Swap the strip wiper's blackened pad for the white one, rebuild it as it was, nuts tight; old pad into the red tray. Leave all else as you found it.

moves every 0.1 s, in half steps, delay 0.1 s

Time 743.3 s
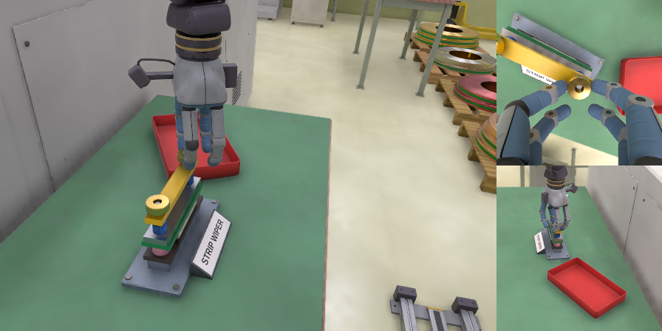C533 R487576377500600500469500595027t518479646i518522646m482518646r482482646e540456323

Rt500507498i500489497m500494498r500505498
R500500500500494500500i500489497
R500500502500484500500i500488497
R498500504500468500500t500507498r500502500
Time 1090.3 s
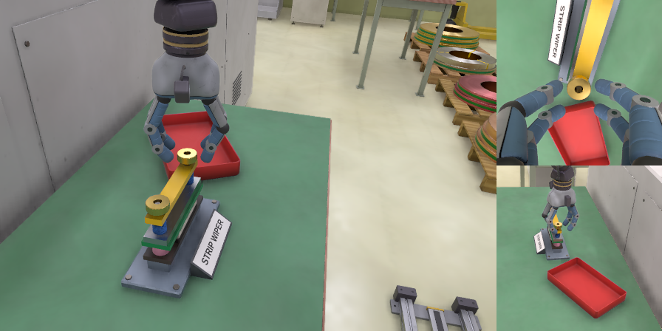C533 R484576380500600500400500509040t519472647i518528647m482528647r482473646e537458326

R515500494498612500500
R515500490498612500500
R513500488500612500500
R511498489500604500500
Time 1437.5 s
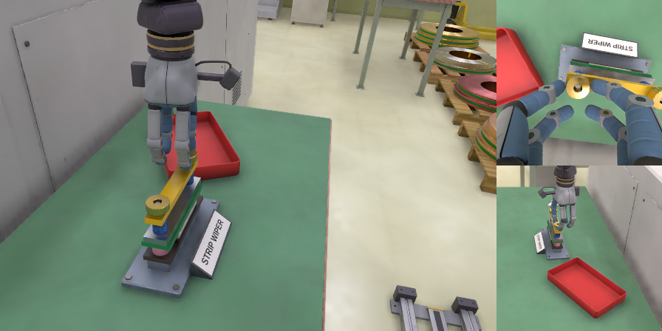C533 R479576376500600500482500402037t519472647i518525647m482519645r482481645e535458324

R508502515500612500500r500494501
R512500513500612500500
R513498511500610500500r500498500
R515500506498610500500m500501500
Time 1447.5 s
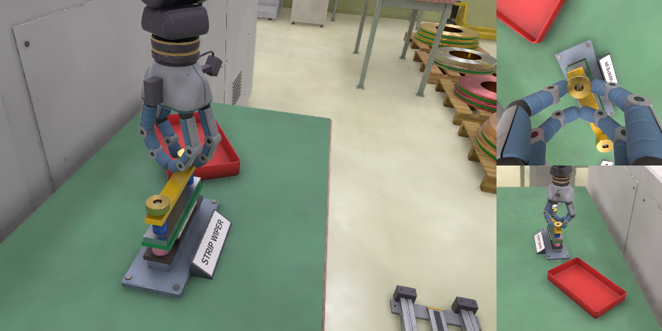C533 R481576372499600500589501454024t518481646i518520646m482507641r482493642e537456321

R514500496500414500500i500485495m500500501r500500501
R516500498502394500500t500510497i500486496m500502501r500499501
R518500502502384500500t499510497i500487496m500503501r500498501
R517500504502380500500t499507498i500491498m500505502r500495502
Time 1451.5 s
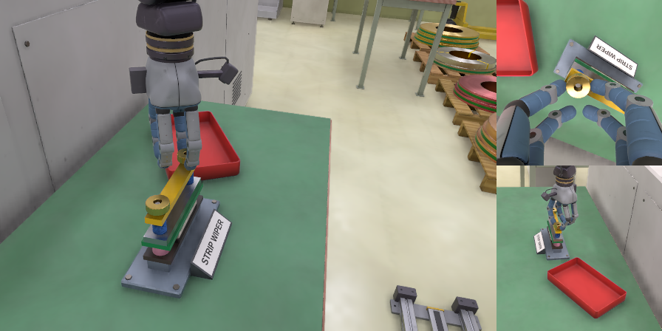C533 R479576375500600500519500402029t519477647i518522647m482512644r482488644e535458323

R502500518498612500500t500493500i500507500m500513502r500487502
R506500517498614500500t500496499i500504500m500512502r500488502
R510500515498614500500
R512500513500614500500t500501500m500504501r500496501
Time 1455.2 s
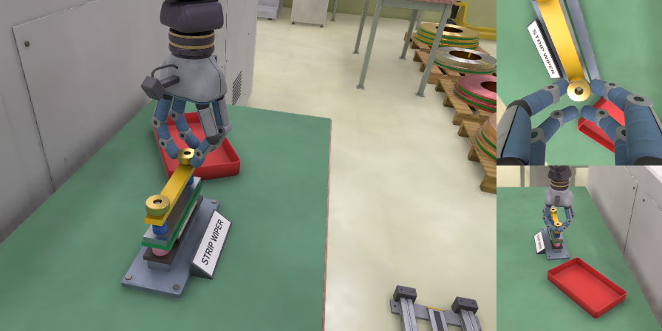C533 R485576379500600500408500538024t519480647i518520646m482510643r482490643e538457325

R482500502502382502500m500501500r500499500
R482500498502382500500t499510497i500489497m500499500r500501500
R483500492502382500500
R485500490502382500500t499513495i501485495m500495498r500505498
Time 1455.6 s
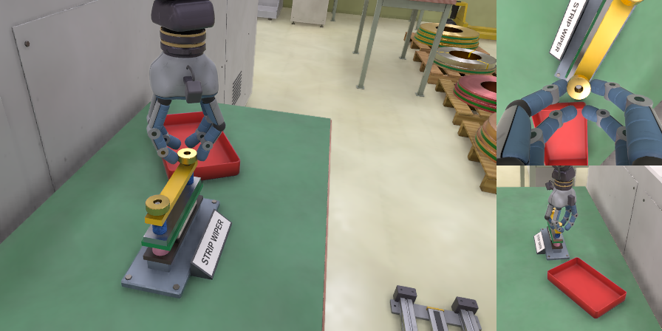C533 R481576379500600500414500449024t519480647i518520646m482510643r482489643e536458325

R486500485500384500500
R492500483500384500500t499510497i501488496m500499500r500501500
R492498483500382502500m500502501r500498501
R498500482502382502500t499508498i501492498m500505502r500495502
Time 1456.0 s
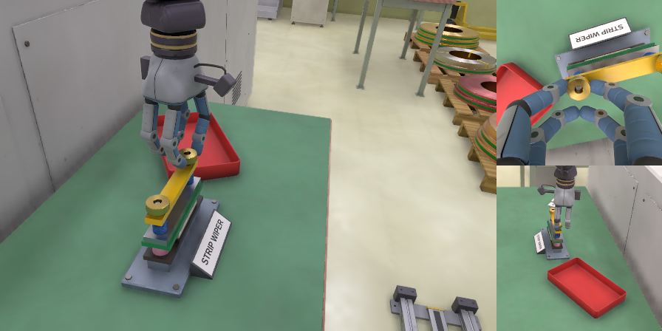C533 R479576377500600500478500403024t519480647i518520646m482508642r482492642e535458324

R498500482502386502500i501493498
R502500484500404500500t499508497i501493498m500504501r500496501
R505500489500428500500t499506498i501496499m500505502r500495502
R505500493500460500500i501494499m500503501r500497501
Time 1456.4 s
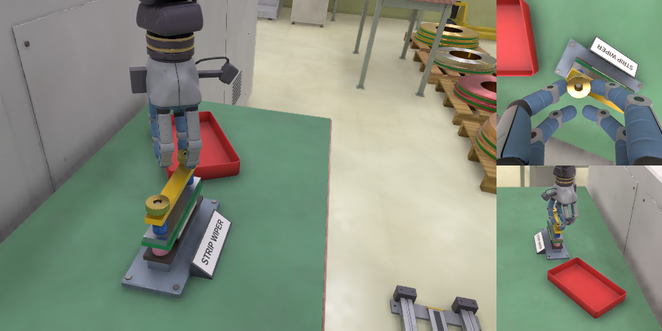C533 R479576374500600500548500412025t519480647i518521646m482512644r482488644e536457322

Rt500509497i501491498m500499500r500501500
Rt500511496i501489496m500495498r500505498
Ri501489496m500494498r500506498
R500500500t500508497i501492497m500497499r500503499
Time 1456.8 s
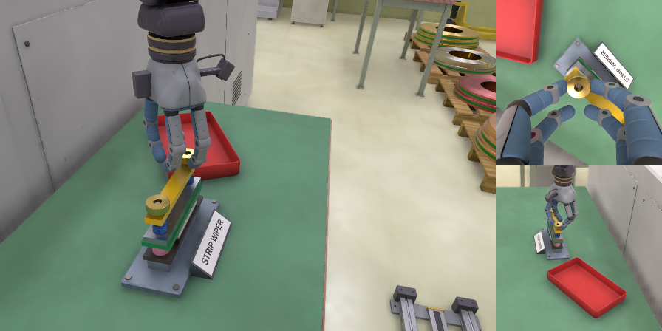C533 R480576373500600500558500419024t519480647i518520646m482512644r482488644e536457322

R500500500500506500500t500503500i500497500m500502501r500498501
R498500502500514500500t500499500i500501500m500504501r500496501
R498500504500530500500m500505501r500495501
R497500506500546500500t500499500i500501500
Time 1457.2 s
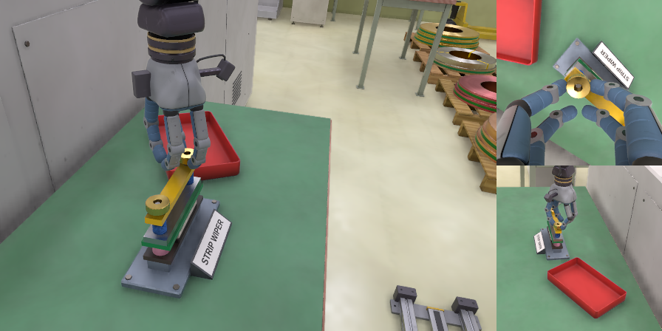C533 R479576373500600500553500415027t519478648i518521647m482512644r482488644e536457322

R497500510498574500500t500499500i500501500m500503501r500497501
R498500514498600500500t500497500i500503500m500504501r500496501
R500500518498614500500t500494499i500507500m500509501r500491501
R502500518500616498500m500511501r500489501
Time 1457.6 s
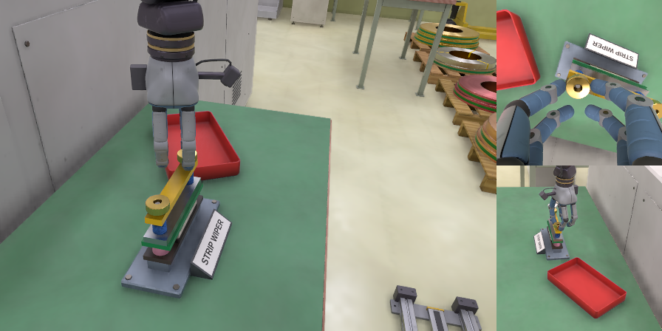C533 R479576376500600500499500400031t519476647i518523647m482516645r482484645e535458324

R506500517500616498500t500497499i500504500m500510501
R510500515500616500500r500494501
R514500513498616500500
R515500508498616500500r500498501
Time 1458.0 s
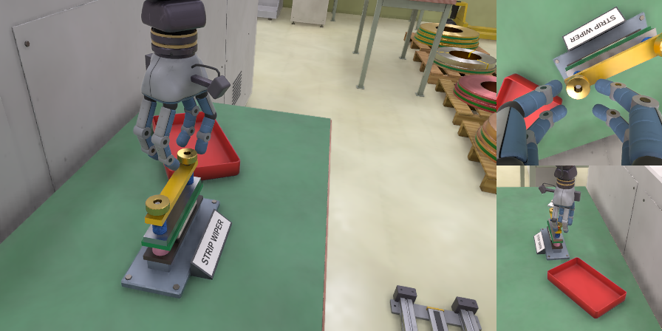C533 R480576379500600500427500432040t519472646i518528647m482527646r482474646e536458325

R515502506498616500500
R517500504500616500500
R518502500500616500500
R518500496500616500500
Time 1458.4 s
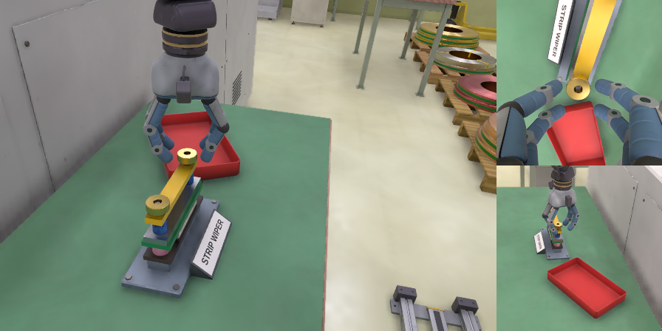C533 R484576380500600500400500506040t519472646i518528647m482527646r482472647e538457325

R515500492498616500500
R513500490498616500500
R511500489498616500500
R508500485498616498500
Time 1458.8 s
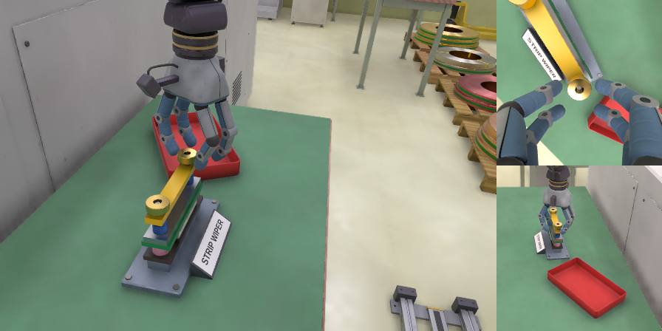C533 R487576379499600500436499577040t519472646i518528647m482527646r482472647e539456324

R506500483498616498500
R502500482500616498500
R500500482500616500500
R496500482500616500500
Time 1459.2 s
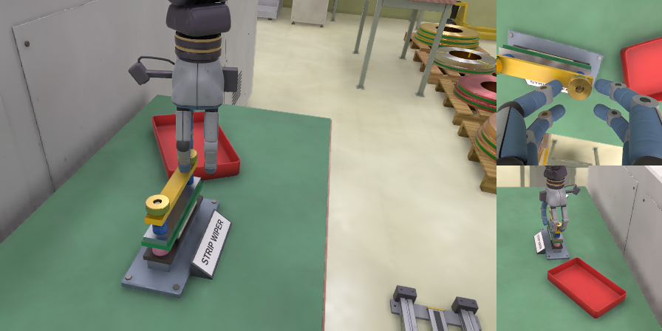C533 R488576375500600500512500599040t519472646i518528647m482527646r482472647e540455322

R492500485498616500500
R488500487498616500500
R487500489500616500500
R485500492500616500500
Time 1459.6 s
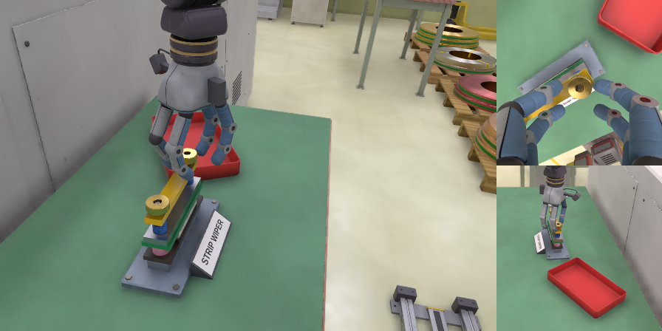C533 R486576372500600500580500560040t519472646i518528647m482527646r482472647e539455321

R483500496498616500500
R482500498498616500500
R482500502498616500500
R484500504500608498500
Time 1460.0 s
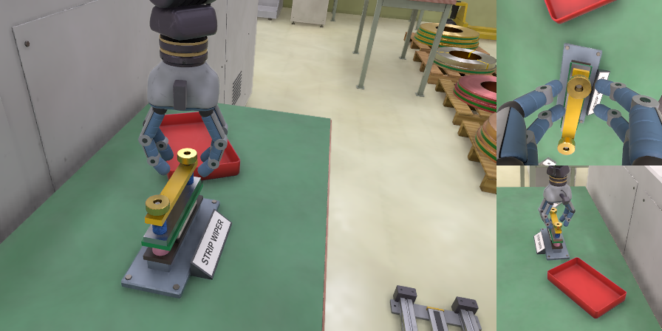C533 R482576371500600500599500483040t519472646i518528647m482527646r482472647e538456321

R490500503500570498500
R496502500500528500500
hold
hold
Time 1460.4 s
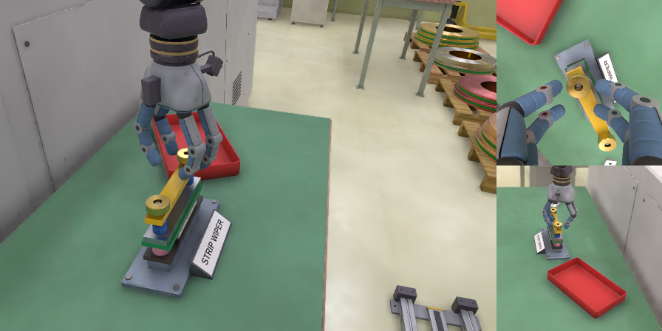C533 R481576372500600500583500445040t519472646i518528647m482527646r482472647e537456322

R500500500500500500500t500501501i500498500m500499501r500502500
Rt500505500i500495500m500496501r500505500
Rt500508500r500505500
Rt500506500i500495500m500495500r500505500
Rt500505500i500495500m500494500r500505500
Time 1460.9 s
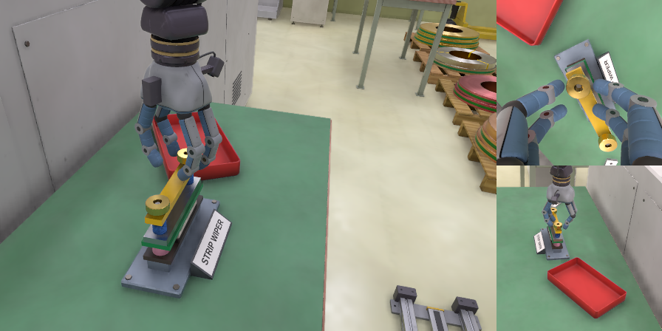C533 R481576372500600500583500445031t519477647i518524647m482524647r482476647e537456322

Rt500501500i500498500m500497500r500502500
R500500500t500504498i500494498m500494498r500505498
Rt500509497i500488496m500490496r500511496
R500500500500498500500t500512495i500484494m500485494r500515494
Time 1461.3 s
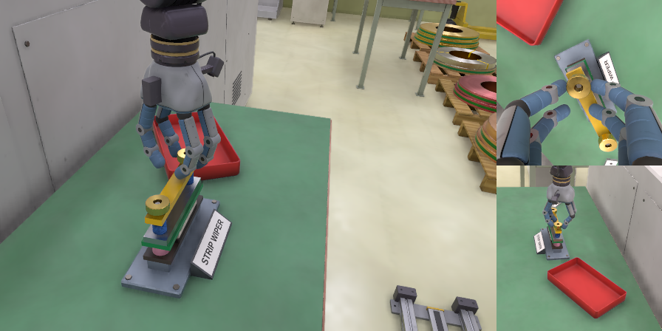C533 R481576372500600500583500445026t519479647i518521647m482519646r482481646e537456322

R502498500500490500500
R504498498500480500500t500513496i500483494m500492497r500508497
R506498497500460500500
R510498497500438500500r500502500
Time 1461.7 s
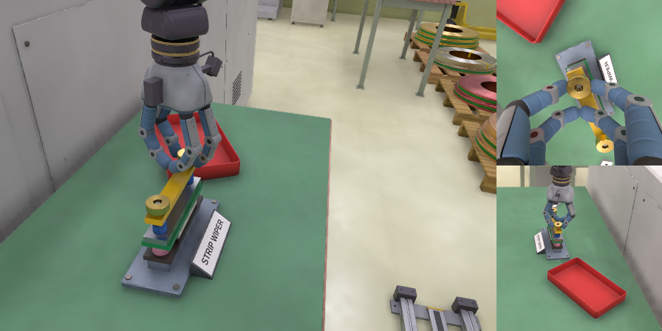C533 R481577372500600500588500453024t519480646i518520646m482507641r482493641e537456321

R514498498502414500500r500502500
R516500498502394500500
R516500502502384500500t498511496i500485495m500499500r500501500
R516500502500380500500t498510497i500487496m500501501r500499501
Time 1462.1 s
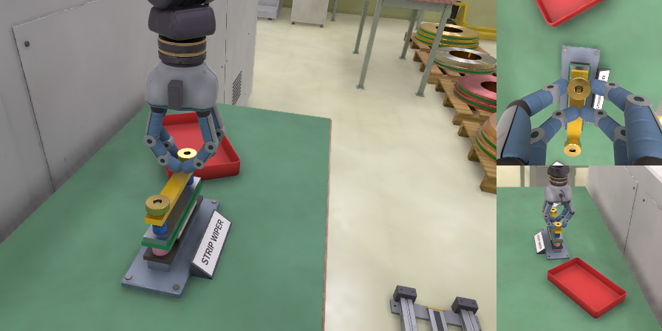C533 R484576372500600500599500514024t520480647i518520646m482507642r482493642e539455321

R515498508500380500500t499508498i500489497m500503502r500497502
R513500511500380500500t499508497m500502501r500497501
R510500515502382502500t500506498i500491497m500504501r500496501
R508500517500382502500t499505498i500491497m500504501r500496501
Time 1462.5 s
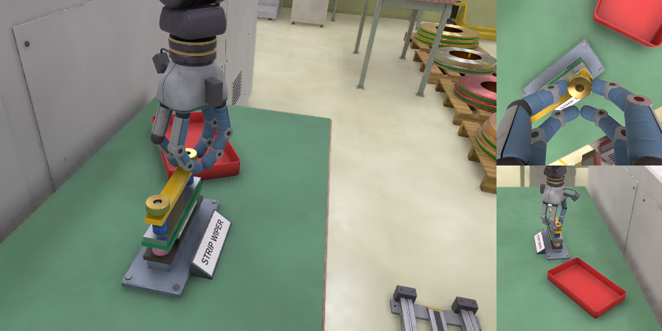C533 R487576373500600500556500583025t519480647i518521647m482509643r482491643e540455322

R504500518500380500500t499503499i500494498m500506502r500495502
R500500518502380500500m500504501r500496501
R498500516502382500500t499507498i500490497m500499500r500501500
R496500517502382500500t500508497i500488496m500496498r500504498
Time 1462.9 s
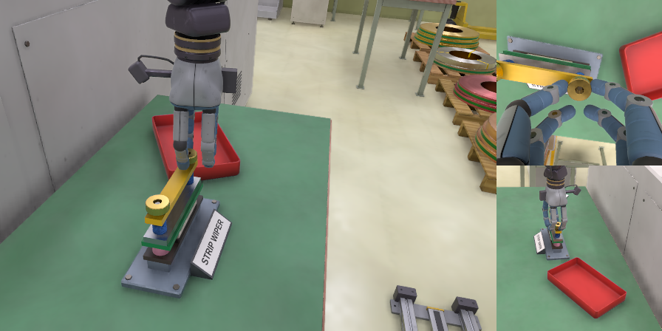C533 R488576377500600500477500597025t518480647i518521647m482514645r482486645e540456323

R490500515502380500500t500506499i500491498m500499500r500501500
R489500513500380500500t500507498i500491498m500499500r500501500
R483500508500382500500t500506499i500492498m500502501r500498501
R483500506502382500500t499506498m500501500r500499500
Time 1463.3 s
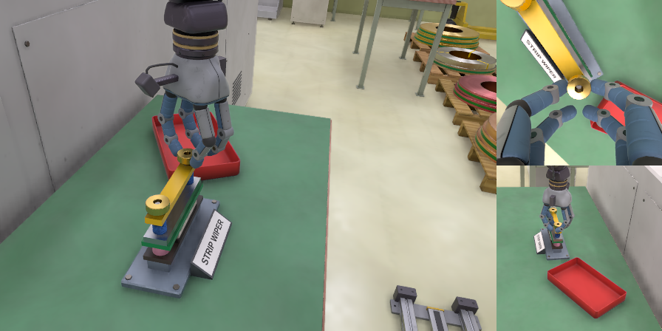C533 R485576379500600500413500549025t519480647i518521647m482512644r482488644e538457325

R482500502502382500500t499505498i500494498m500502500r500497500
R482500500502380500500i500495499m500503501r500497501
R482500498500382502500i500495498m500502500
R483500492500382500500i500494498r500500501
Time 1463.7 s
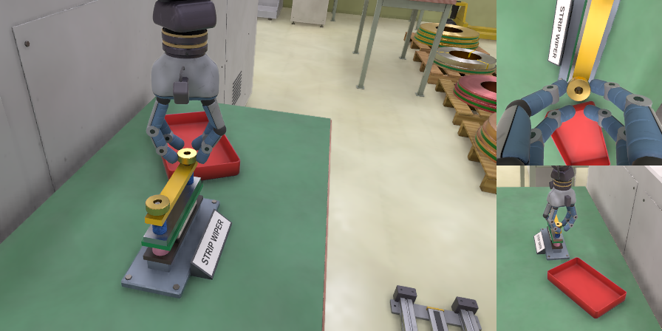C533 R482576380500600500405500469025t519479647i518521647m482514645r482485645e536458326

R485498490502382500500t500507498i500492498m500498500r500503499
R486500485502380500500t500509497i500490497m500496499r500505498
R490498485500382502500t500507498i500493498m500498500r500502499
R492500483500382502500t499508497i500492497m500498499r500502499
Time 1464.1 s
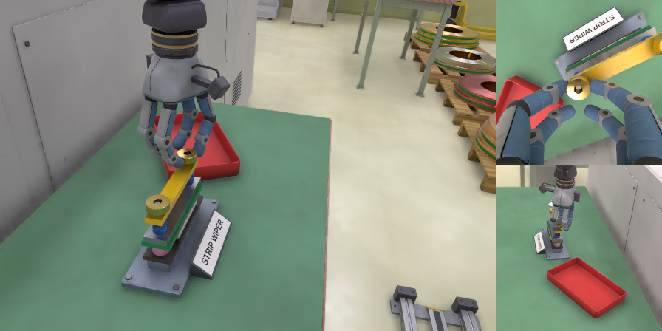C533 R479576378500600500458501409025t519479647i518520646m482513644r482488644e535458325

R500500480500382500500t499507498i500494498m500501500r500499500
R502500482502384500500i500492498m500500501
R504500485500404500500t500509497i500491497m500498499r500501499
R505500489500430500500t500510497i500490497m500497499r500502499
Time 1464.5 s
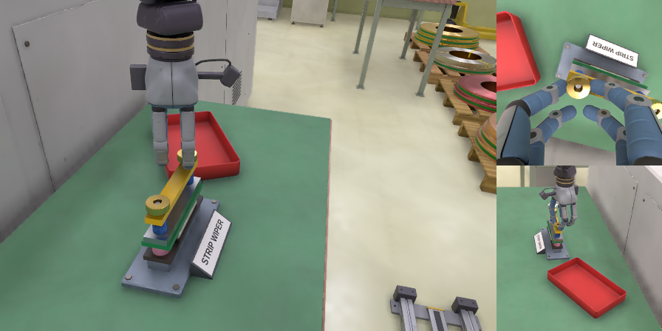C533 R479576374500600500537500407026t519479647i518520646m482513644r482488644e536457323

R503500494500460500500t500507498i500493498m500501500r500499501
hold
Rt499508497i500492497m500501500r500500501
Rt499509497i500490497m500498499r500502499
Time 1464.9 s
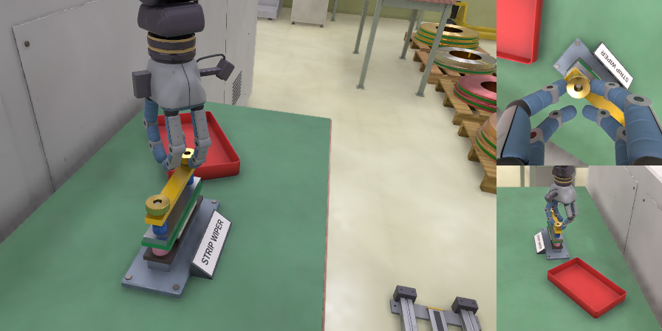C533 R480576373500600500558500419025t519479647i518520646m482512644r482488644e536457322

R500500500500502500500t499507498i500492498
R498500500500506500500t500502499i500497499m500499500r500500499
R498500502500514500500t500499500i500501500m500502501r500498501
R498500502500528500500m500503501r500497501
R497500506500546500500t500499500i500501500m500503501r500497501
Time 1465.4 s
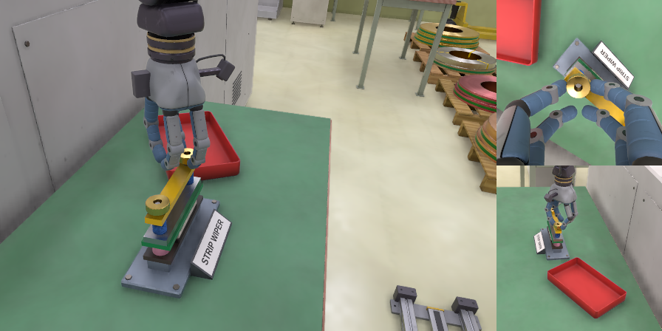C533 R479576373500600500552500415027t519478647i518521646m482511644r482488644e536457322

R497500510500574500500t500499500i500501500m500503500r500497500
R498500516498600500500t500497500i500503500m500504500r500496500
R500500518498612500500t500494500i500507500m500510501r500490501
R502500518498616500500m500512502r500488502
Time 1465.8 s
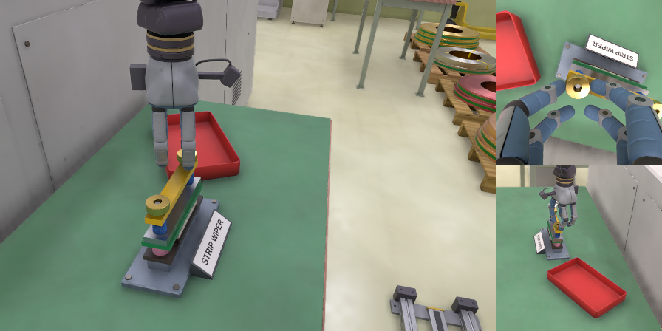C533 R479576376500600500499500400031t519475647i518523646m482515644r482485644e535458324

R506500515500616500500t500497500i500504500m500510502r500490502
R510500515500618498500m500507501r500494501
R514502513498618498500r500497501
R515502510498618500500t500501499
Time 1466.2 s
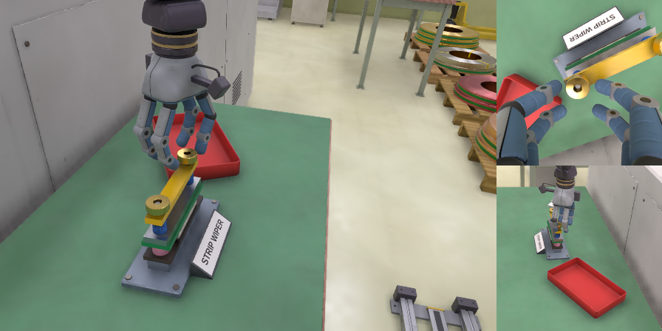C533 R480576379500600500426500432041t519471647i518528647m482526646r482474646e536458326

R517500506500616500500
R517500504500616500500r500499500
R518500500500616500500
R518500496498618500500
